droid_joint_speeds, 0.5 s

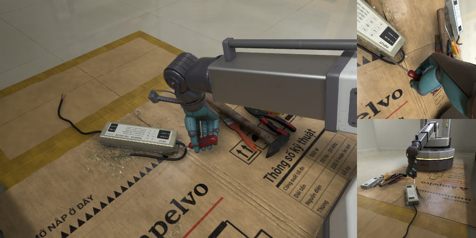R joints -4 72 187 -12 -84 68, 637 31 80, -45 34 -83, 28 -82 -49, 6, tips 17 35 121, 20 58 122, 5 54 122, -12 54 118, -29 54 107. Torso joints 10. Camera 325 434 655, 51 -53 -68, -72 -69 0

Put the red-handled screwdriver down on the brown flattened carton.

[-0.03, 0.02, 0.022, -0.06, -0.12, 0.03, 1.00, -0.002, -0.001, 0.002, 0.000, 0.000, 0.000, 0.000, 0.000, 0.000, 0.000, 0.000, 0.000, 0.005, 0.000, 0.000, 0.000]
